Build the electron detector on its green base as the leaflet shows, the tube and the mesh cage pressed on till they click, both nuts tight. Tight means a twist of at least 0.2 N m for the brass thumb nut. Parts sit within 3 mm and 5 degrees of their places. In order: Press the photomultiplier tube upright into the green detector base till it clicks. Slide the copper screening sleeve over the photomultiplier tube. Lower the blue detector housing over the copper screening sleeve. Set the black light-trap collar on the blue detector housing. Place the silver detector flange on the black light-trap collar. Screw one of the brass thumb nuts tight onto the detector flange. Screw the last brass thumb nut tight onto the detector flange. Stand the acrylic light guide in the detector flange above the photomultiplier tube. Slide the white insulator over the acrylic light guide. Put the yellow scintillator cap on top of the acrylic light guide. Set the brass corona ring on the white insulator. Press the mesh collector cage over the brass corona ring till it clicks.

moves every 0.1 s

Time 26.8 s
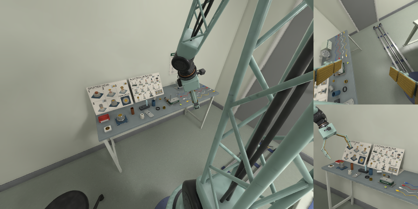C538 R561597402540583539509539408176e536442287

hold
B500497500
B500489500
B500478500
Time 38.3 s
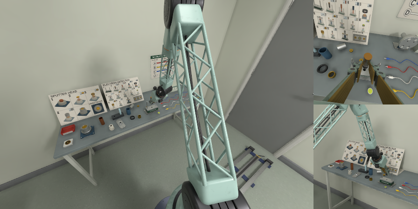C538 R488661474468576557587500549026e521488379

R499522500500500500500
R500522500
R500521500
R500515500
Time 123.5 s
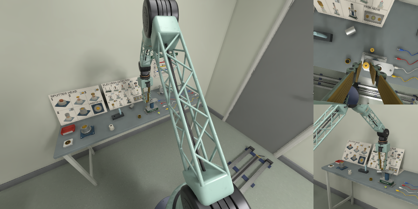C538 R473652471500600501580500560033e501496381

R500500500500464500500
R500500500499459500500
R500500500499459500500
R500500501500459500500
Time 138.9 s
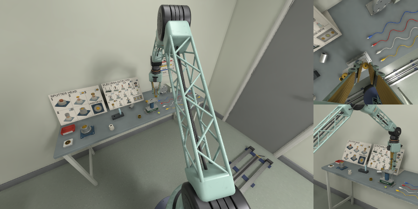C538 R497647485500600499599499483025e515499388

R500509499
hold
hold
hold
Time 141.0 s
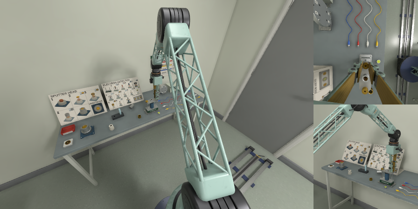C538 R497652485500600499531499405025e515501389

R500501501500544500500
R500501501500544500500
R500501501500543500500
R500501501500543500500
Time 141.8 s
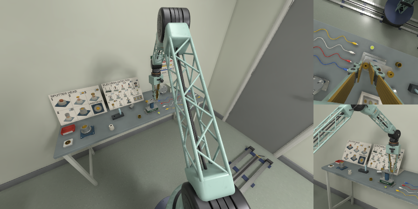C538 R497652485500600500420499440025e515501389

R500501501500541500500
R500501501500542500500
R500501501500542500500
R500501502500541500500
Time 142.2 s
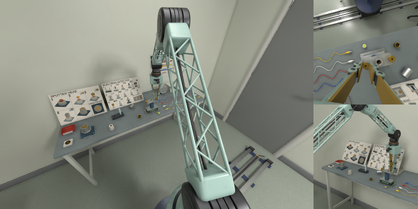C538 R497652485500600500400500496025e515501389

R500501502500541499500
R500501502500542499500
R500501501501542500500
R500500501501542500500
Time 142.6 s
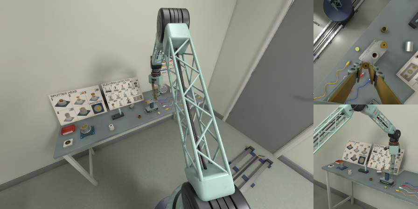C538 R497652485500600500415500553025e515501389

R500500501501542500500
R500500501500542500500
R500500501501543500500
R500500501500543500500
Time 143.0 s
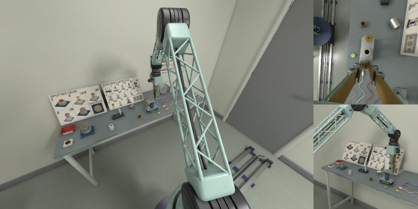C538 R497652485500600500462501592025e515501389

R500500501500543500500
R500500501500543500500
R500500501501544500500
R500500501501543500500
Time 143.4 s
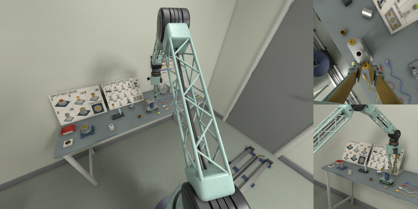C538 R497652485500600500524500597025e515501389

R500500501500543500500
R500500501500543500500
R500500501501543500500
R500500501501543500500
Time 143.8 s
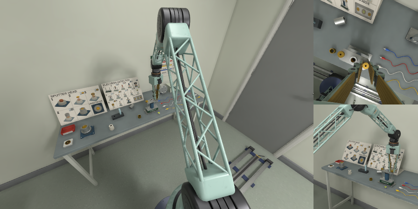C538 R497652485500600500576500565025e515501389

R500500501500538500500
R500500501500522500500
R500500501500508500500
hold
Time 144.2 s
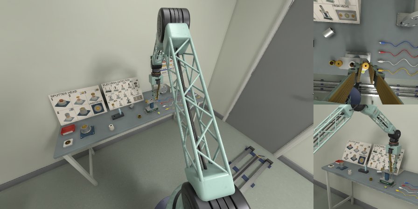C538 R497652485500600499591501542025e515501389

hold
R500500500
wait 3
R500500500500500500510
R500500500500500500508
hold
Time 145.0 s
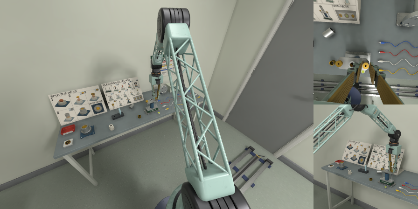C538 R497652485500600499591501542034e515501389

hold
R500500500500497500500
R500500501500483500500
R500500501500468500500
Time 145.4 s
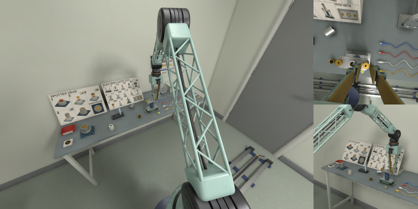C538 R497652485500600499586501550033e515501389

R500500501500460500500
R500500500501458500500
R500500500501458500500
R500500500500458500500
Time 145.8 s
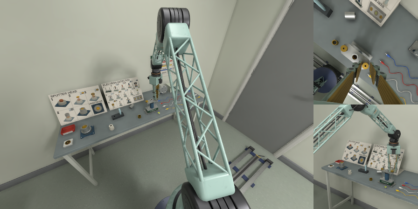C538 R497652485500600500543500590033e515501389

R500500500499458500500
R500500500500459500500
R500500500500459500500
R500500500500459500500
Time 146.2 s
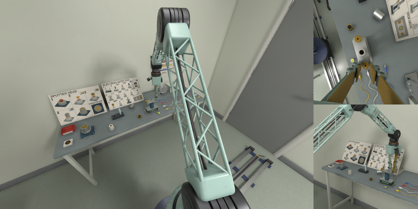C538 R497652485500600500483500599033e515501389

R500501500500459500500
R500500500500459500500
R500500500500459500500
R500500500500459500500
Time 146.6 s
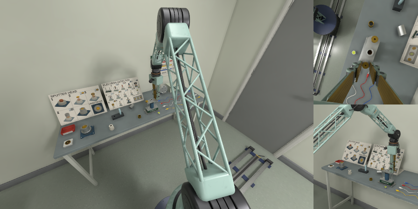C538 R497652485500600500430500571033e515501389

R500500499500459500500
R500500500500459500500
R500500500499458500500
R500500500499459500500
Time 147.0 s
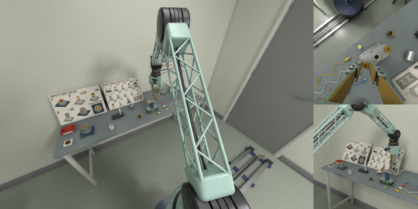C538 R497652485500600500402500518033e515501389

R500500500500459500500
R500500500500459500500
R500500500500458500500
R500500500500458501500
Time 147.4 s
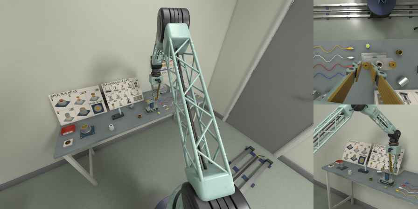C538 R497652485500600500409500459033e515501389

R500500500500459501500
R500499500500459500500
R500500500500459500500
R500500500500459500500
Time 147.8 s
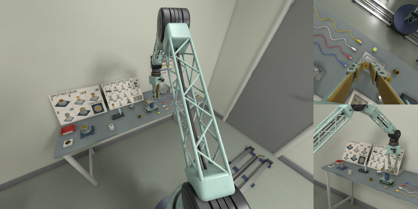C538 R497652485500600500449500414033e515501389

R501500500500459500500
R500500500500459500500
R500500500500459500500
R500500501500458500500
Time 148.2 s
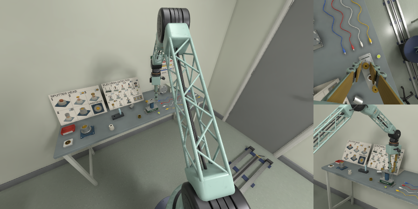C538 R497652485500600500507500400033e515501389

R500500500500458500500
R500500500500459501500
R500500500500459501500
R500500500500459500500
